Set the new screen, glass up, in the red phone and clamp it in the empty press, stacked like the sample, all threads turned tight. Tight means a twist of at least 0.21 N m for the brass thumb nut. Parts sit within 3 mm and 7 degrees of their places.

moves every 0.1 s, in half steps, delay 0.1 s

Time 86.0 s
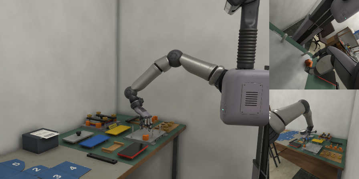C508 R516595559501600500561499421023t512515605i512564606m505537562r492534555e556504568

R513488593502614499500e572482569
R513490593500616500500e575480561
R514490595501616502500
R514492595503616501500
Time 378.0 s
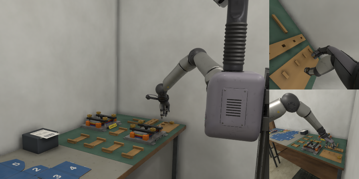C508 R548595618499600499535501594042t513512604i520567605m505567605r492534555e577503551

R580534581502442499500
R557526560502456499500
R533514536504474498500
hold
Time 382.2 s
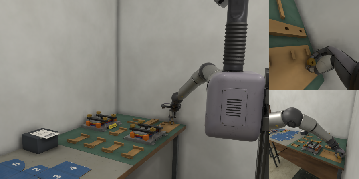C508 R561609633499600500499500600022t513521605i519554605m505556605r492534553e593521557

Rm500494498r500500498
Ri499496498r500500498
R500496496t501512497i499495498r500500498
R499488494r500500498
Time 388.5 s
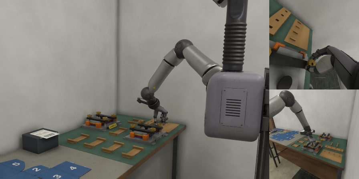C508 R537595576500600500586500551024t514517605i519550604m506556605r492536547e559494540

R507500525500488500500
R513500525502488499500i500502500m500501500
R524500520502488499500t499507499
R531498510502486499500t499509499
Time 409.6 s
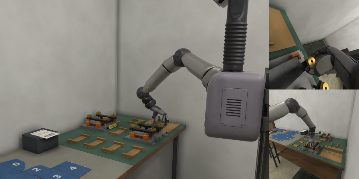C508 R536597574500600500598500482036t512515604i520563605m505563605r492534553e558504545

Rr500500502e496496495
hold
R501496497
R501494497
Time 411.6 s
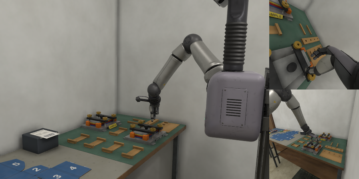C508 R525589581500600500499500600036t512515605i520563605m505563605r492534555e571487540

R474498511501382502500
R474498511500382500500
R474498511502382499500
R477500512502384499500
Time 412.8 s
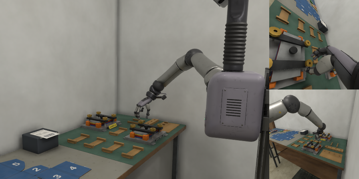C508 R512590588500600500409500459036t512515605i520563605m505563605r492534555e572506551

R488522503500438500500
R494532501500462500500
R498530496
R501522497500494500500
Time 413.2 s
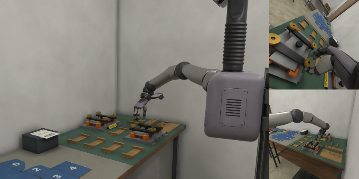C508 R510594589500600501435500424036t512515605i520563605m505563605r492534555e560523552

R501512497
hold
hold
hold
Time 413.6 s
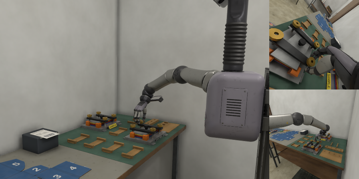C508 R510596589500600500436500423036t512515605i520563605m505563605r492534555e560525552

hold
hold
hold
R501496497
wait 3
R497496488t500502500
R491494480t501506499i499497500m500497499
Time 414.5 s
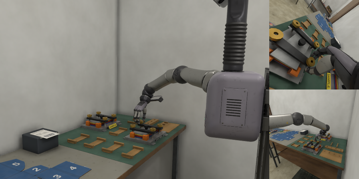C508 R510596589500600500436500423036t512515605i520563605m505563605r492534555e560525552

R497494473t500503500i500497500m500498500
R507496471t501506499i500497500m500497500
R507496466t502514498i500496499m500496499r500500498
R503496463t504518497i499495499m500495499
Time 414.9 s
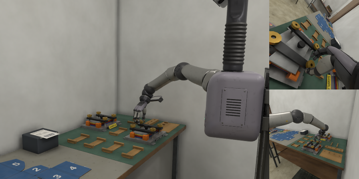C508 R510596587500600501436500423036t509512605i520560605m505560605r492534555e561521552

R491496465i499497499m500497499r500500497
R476496467t505508500i500503501m500503501r500500502
R464496479t503508499r500500502
R460498494t500509499
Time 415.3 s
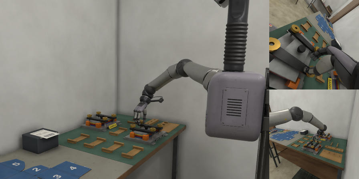C508 R508596581500600500436500423032t517515605i519559605m505559605r492533555e562517551

R464500514t496507499
R471500524t495506499
R485502531t491502500
R498502534t491496501
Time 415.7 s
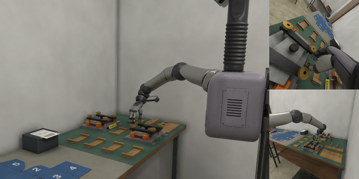C508 R503595584500600500436500423022t517526603i520560606m505560605r492534555e557523550

R512502527t491494501
R524502520t493490501
R531500506t497490501
R535498495t500489501
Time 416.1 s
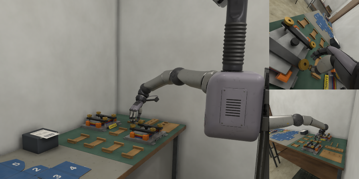C508 R505596588500600500436500423025t507523603i520560606m505560605r492534555e556527550

R532498484
R531498475t504494501
R524498470t508495502
R513496466t510500502
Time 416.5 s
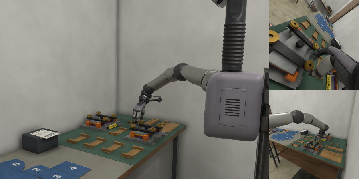C508 R509596587500600501436500423036t500512603i520560606m505560605r492534555e561521552

R496498467t513505502
R483496471t514509501
R470496481t513513500
R464496492t507514499
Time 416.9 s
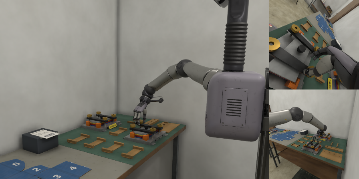C508 R509596582500600501436500423040t515508605i520560606m505560605r492534555e563517552

R464498507t503514498
R471500519t497510498
R479500527
R494502531t491501500
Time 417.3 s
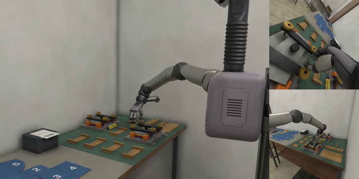C508 R504596583500600500436500423023t525525602i520560606m505560605r492534555e558521550

R507502530t490495502
R519502522t490491503
R528502514t491487504
R535504504t490482504
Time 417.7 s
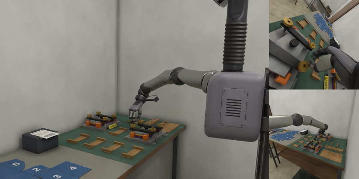C508 R504595587500600500436500423012t517536600i520560606m505560605r492534555e557527550

R536504497t491476505
R536502488t493472505
R532502484t496468505
R526502480t496464505
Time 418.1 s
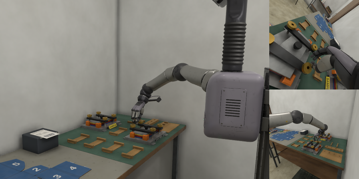C508 R507595584499600500436499423012t504536599i520560606m505560605r492534555e561520552

R515502480t501461504
R503504483t505460503
R494504492t509461502
R486506502t513463501
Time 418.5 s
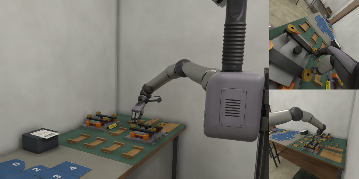C508 R506595580499600500437500422026t498522602i520560606m505560605r492534555e562517551

R483506516t515467500
R486508528t515470499
R497510537t516474498
R507508541t514476497
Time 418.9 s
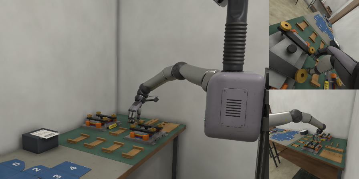C508 R502595582499600500437500423032t512516605i520560606m505560605r492534555e558521550

R522508540t509477497
R531508536t505476498
R543508527
R549506516t503473500
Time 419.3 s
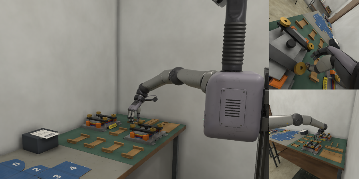C508 R502595586499600500436499423022t520526603i520560606m505560605r492534555e556527550

R553506505
R552506499t505468501
R549506511t506467502
R542508525
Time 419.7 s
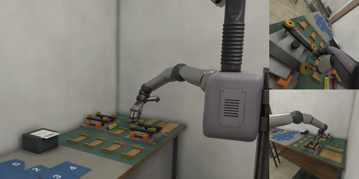C508 R505595585498600500437499423016t509532601i520560606m505560605r492534555e560522551

R538508531t510465503
Rt509463503
Rt507461504
hold
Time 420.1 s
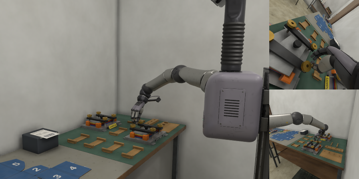C508 R506596586498600500437499422010t509538598i520560606m505560605r492534555e560524552

Rt506460505
Rt507459505
Rt511461503
Rt507477499i500503500m500503500
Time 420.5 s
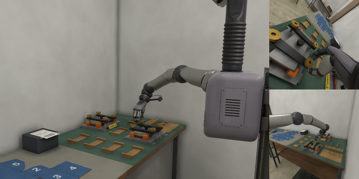C508 R511596589500600501436500423040t509508604i520560606m505561605r492534555e561524552

R497500497t502507501
R496498495499502498500t500517501
R498496496500504500500t500517501
Rt500510500
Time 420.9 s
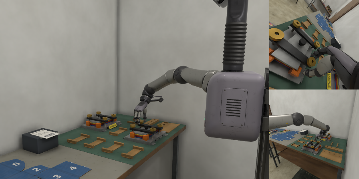C508 R510597589500600500435500424040t513511605i520563606m505563605r492534555e561525552

R501496497500504500500
R501498497t500502500
hold
hold
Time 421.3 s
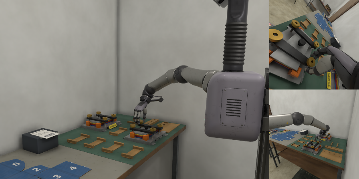C508 R510597589500600500434500425035t513515605i520563606m505563605r492534555e561525552

hold
R501498497500502500500t500505500i500494500m500495500
hold
R501498497500504500500i500494500m500495500
R501498497501504502500t499505500i500494500m500495500
R501498497501504502500i500496500m500495500
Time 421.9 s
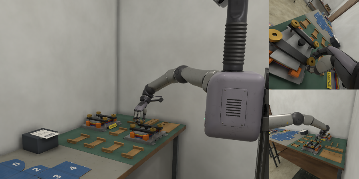C508 R510597589500600500433500426027t513519605i520558606m505559605r492534555e561524552

R501498497500504500500t499500500i500499500m500495500
R501498497502504499500t501511497i499493498m500496498r500500499
R502498499502508499500t502522493i499488496m500491496r500500498
R502498499500522500500t503524492i499487496m500491495r500500497
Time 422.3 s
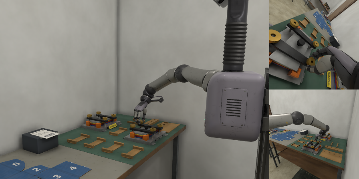C508 R510597589500600500431500427024t512520605i520556606m505556606r492534555e562523552

R501498497500540500500t502521493m500491496e523460503
R501496497500562500500r500500498
R501496497500578500500t504521493i497488496r500500498
R501496497500580500500t506522492i497488496m499490496r500500498
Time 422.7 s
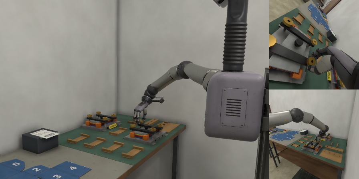C508 R510597589500600500415500447021t509522604i521555606m506556605r492534552e568515553

R501496497500568500500t509525491i497487496m499488496r500500498
R502496499500544500500t510528489i497485495m499487495r500500498
Rt511528489r500500498
Rm499487494r500501498
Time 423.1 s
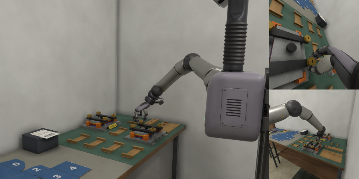C508 R510597589500600500402500479020t508523604i521555606m505556605r492534550e572509552

Rt511528489i496484494
hold
hold
Rt512528488r500501499
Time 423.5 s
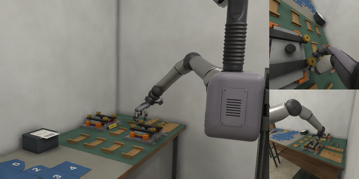C508 R510597589500600499402500481020t509523604i520555606m504555605r492535548e572508552

R501496497503510501500
R501496497503528501500
R501496497500552500500
R500496496500576500500
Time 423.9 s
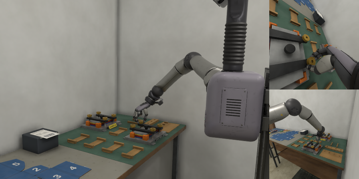C508 R510597589500600500400500490020t512523604i520556606m504555605r492536547e573506552

R500496496500584500500
R500496496500576500500
R500496496500556500500
R501496497500532500500
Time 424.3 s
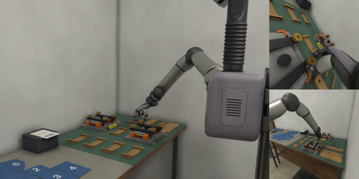C508 R510597590500600500404500530020t513522604i520556606m504554604r492536547e573501550

R501496497
hold
hold
R500496496500522500500
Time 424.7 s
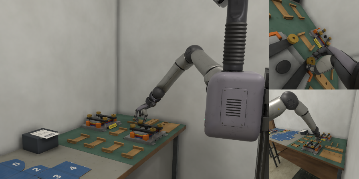C508 R510597589500600500409500542020t513523604i520556606m504555604r492536547e573500549

R500496496500544500500
R500496496500560500500
R500496496502562499500t508528488i498482493m501489495r499501500
R500496496502546499500
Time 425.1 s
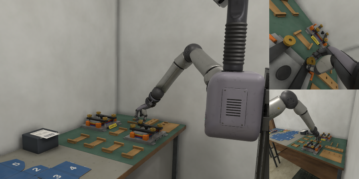C508 R510597589500600500419500559020t513523604i520556606m504555604r492536547e570498547

hold
R501496497
hold
hold
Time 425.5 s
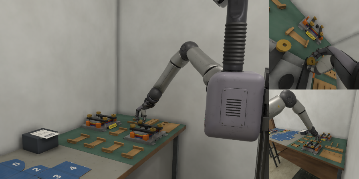C508 R510597589500600500432500573020t510523604i522555605m506556605r491536547e565496544

Rt512528488
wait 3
R501494497500520500500t513528488m498487495e484494489
R501494497500540500500
R500494496500568500500
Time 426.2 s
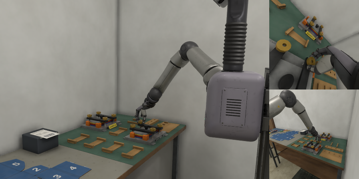C508 R510597589500600500433500575020t511523604i522555605m506556605r491536547e565495544

R500496496500584500500e399490431
R498494496502582499500t512529488i495482493m500489496
R498494496502570499500
R501496497500544500500
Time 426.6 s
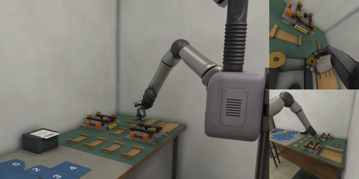C508 R510597589500600500469500595020t511522604i521555605m504555605r491536547e551494535

R501496497500524500500
Rt515530487m500488495
hold
hold
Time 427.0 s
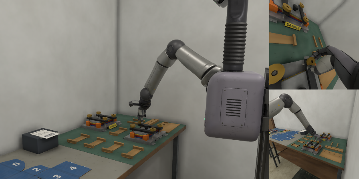C508 R510597589500600500488500599020t510522604i519555605m504555605r491536547e548495532

Rt511523492i498487496m500491496
Rt505508499i499495499m500497499
Rt500499500i500501500m500501500
Rt501498500i500502500m500502500
Rt501497500i500504500m500503500
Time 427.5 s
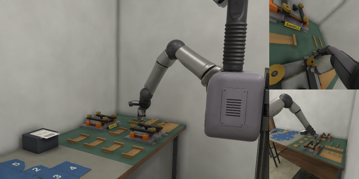C508 R510597589500600500488500599023t508521604i520556606m504556605r491536547e547495532

Rt502496500i500504500m500504500
Rt503494500i500507500m500506500r500499504
Rt503496500i500504500m501504500r501498505
Rt502498500r501498505
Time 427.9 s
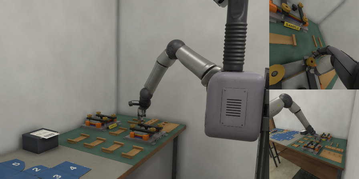C508 R510596589500600500489500599034t511516604i520563606m504562605r491536549e548495532

Rt501500500r500499505
hold
Rt501501500
hold
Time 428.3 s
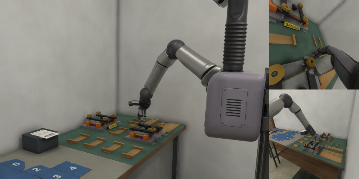C508 R510596589500600500489500599036t512515604i520563606m505563605r491534555e548495532

R501496497
hold
R501488497
R502480495
R509468481500496500500
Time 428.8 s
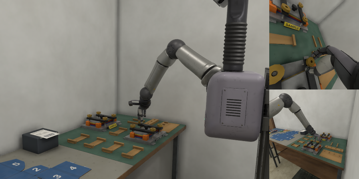C508 R510595589500600500489500599035t513515604i520563606m505563605r491534555e548494532

R517460460500492500500
R530464430501486502500
R543474400500482500500e523438453
R556488379500478500500e549442476
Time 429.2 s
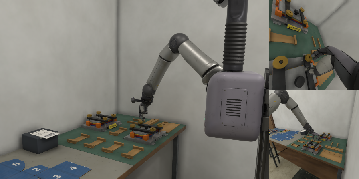C508 R514590580500600501482499598035t513515604i520563606m505563605r491534555e551485526

R559496371500474500500e571454501
R553508382500476500500e566472517
R541516401498478501500
R526526431
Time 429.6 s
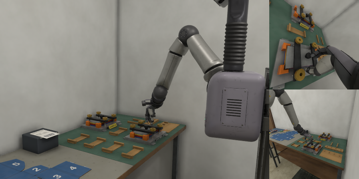C508 R524590560500600501469499595035t513515604i520563606m505563605r491534555e561479527

R513532459500492500500
R505530482
R501522493500498500500
R501512497
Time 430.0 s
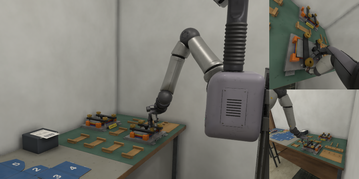C508 R525595555500600501465499594035t513515604i520563606m505563605r491534555e562482530

hold
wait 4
R499500498
R499502498
hold
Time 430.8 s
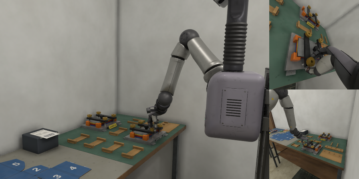C508 R525596555500600500465500594035t513515604i520563606m505563605r491534555e562483532

hold
hold
R497496508t500503500i500497500m500498500
R491494515t500504499m500498499
R482494514t500502500m500498500
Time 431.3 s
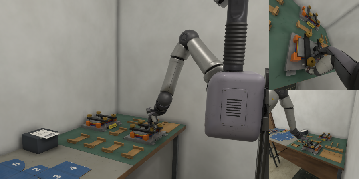C508 R525596555500600500465500594033t513516604i520562606m505562605r491534555e561483532

R475496509t500505499i500498499m500498499
R471498509t501513498i500496499m500496499r500500498
R473498512t502519497i499494499m500494499
R479498522r500500498
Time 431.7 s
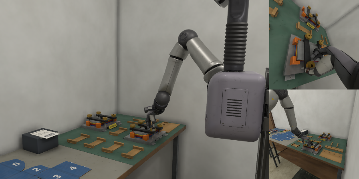C508 R522596557500600500465500594033t512512604i520558605m505558604r491534554e559484531

R489498533m500497499r500500498
R505500537t498502500i501505501m500505501r500499503
R518500531t495495501i501506501
R530498517t497491502
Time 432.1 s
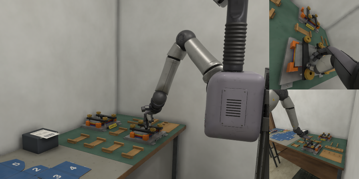C508 R520596562500600500465500594020t516525603i519557605m505557604r491534554e559484532

R536500506t494492501
R538500492t493491501m500502501
R534500478t493489500i500502500
R524500470t493487501
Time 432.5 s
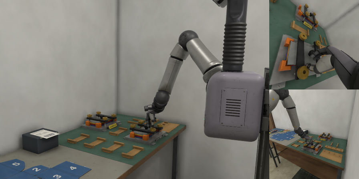C508 R524596564499600500466499594022t516525604i520560605m505560605r491533556e562484533

R512502464t494484501
R497502464t497482502
R483500471t501488501
R474498481t503497500
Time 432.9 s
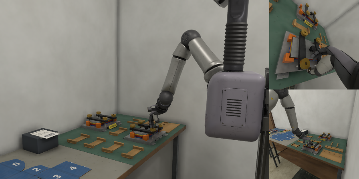C508 R527596559500600500465500594035t507514604i520561605m505561606r491533556e563483533

R469500490t504506500e478504490
R471498498t504508500e480504494
R473498508t504509500e483504497
R478498519t505511500e490504498
